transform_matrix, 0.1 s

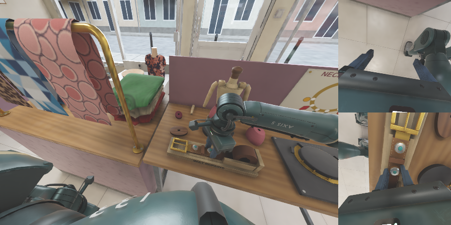R 379 -73 827, 0 0 -100, 91 40 0, 32. L 105 340 607, -1 0 -100, -1 -100 0, 110. Base. Camera 111 22 1219, 73 19 -65, 26 -97 0
right matrix: -0.404 0.915 -0.003 0.379 0.915 0.404 -0.003 -0.073 -0.001 -0.004 -1.000 0.827; gripper: 0.032
left matrix: 1.000 -0.006 -0.009 0.105 -0.006 -1.000 -0.003 0.340 -0.009 0.003 -1.000 0.607; gripper: 0.110
base: 0.000 0.000 0.000

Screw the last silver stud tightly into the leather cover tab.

right matrix: -0.388 0.922 -0.002 0.379 0.922 0.388 -0.003 -0.073 -0.002 -0.003 -1.000 0.827; gripper: 0.039
